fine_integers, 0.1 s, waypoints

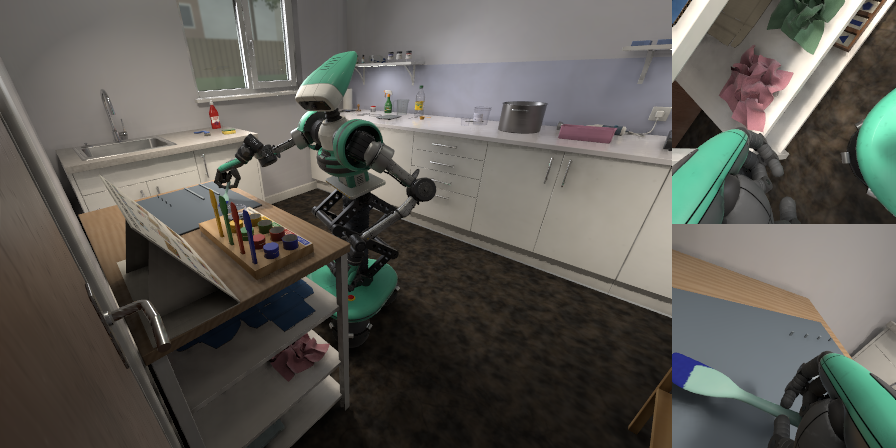R 566 -41 910, 18 9 -98, 94 -31 14, 2, tips 18 34 107, 19 56 108, 7 45 64, -10 43 57, -22 41 52. L 173 334 515, -43 0 -90, -90 0 43, 12, tips 17 -28 107, 18 -67 108, 6 -43 74, -10 -40 66, -22 -39 59. Base. Camera 669 1226 1347, -38 -80 -46, -90 44 -3
56615,-4074,90986,24957,18296,3126,165,1767,3368,10651,1879,5612,10838,656,4453,6385,-993,4308,5714,-2208,4126,5162,17250,33419,51528,19759,-19728,-4495,1223,1709,-2766,10672,1753,-6670,10755,647,-4307,7410,-1014,-4035,6628,-2162,-3862,5949,0,0,0

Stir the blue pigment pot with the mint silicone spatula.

56742,-2169,96043,20645,19943,2870,85,1771,3662,10455,1968,5023,10539,653,4399,6472,-999,4321,5702,-2151,4131,5237,17168,33412,51593,19867,-19730,-4328,1219,1799,-2688,10654,1668,-6656,10750,646,-4308,7420,-1019,-3971,6592,-2138,-3861,5948,-6,14,-14
